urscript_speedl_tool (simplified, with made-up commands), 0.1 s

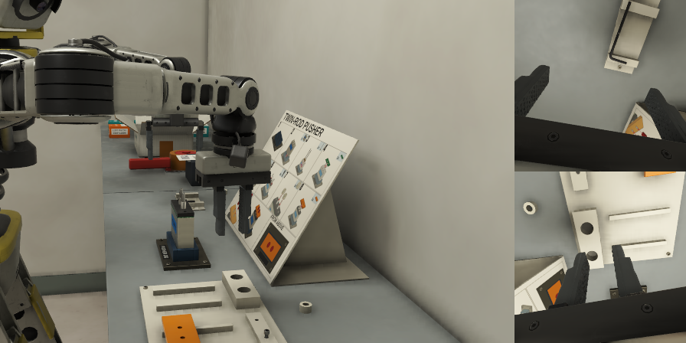R -31 299 914, 0 100 1, -94 0 -35, 28. L -197 294 1461, 0 100 0, 97 0 26, 110. Base. Camera 436, 1 22 98, 100 -3 0

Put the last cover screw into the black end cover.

right: speedl(in_tool([0.250, -0.025, 0.074, 0.01, -0.02, 0.14]), a=5)
right: rq_move(184)
left: speedl(in_tool([0.000, 0.000, 0.000, 0.00, 0.00, 0.00]), a=5)
left: rq_move(1)
set_base([0.000, 0.000, 0.00])
